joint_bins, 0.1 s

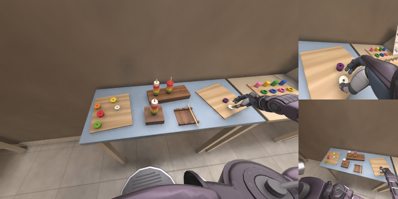R joints 66 108 -89 99 75 -27 60, 362 -558 920, 28 25 -93, 66 -75 0, 32, tips 13 17 104, 20 62 105, 5 62 105, -8 34 55, -18 33 50. Torso joints 641. Base. Camera 125 -20 1359, 64 -13 -76, -20 -98 0

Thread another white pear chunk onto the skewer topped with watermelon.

128 128 126 128 122 129 134 100 128 128 128 128 128 128 128 128 128 128 128 128 128 128 128 128 128 128 128
